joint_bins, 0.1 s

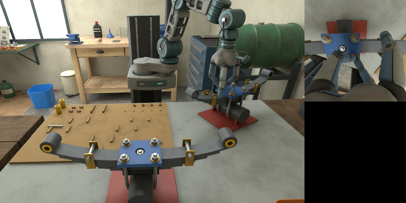R joints -66 36 17 95 0 68 140, 468 343 167, 0 0 -100, -35 -94 0, 0, tips 0 -10 154, 98 0 155, 0 8 154, -98 0 155. Torso joints 591. Base. Camera 1216 36 487, -89 1 -46, 2 100 -2

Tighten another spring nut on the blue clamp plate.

128 128 128 128 128 128 128 0 128 121 134 133 128 126 128 135 138 123 128 125 128 128 128 128
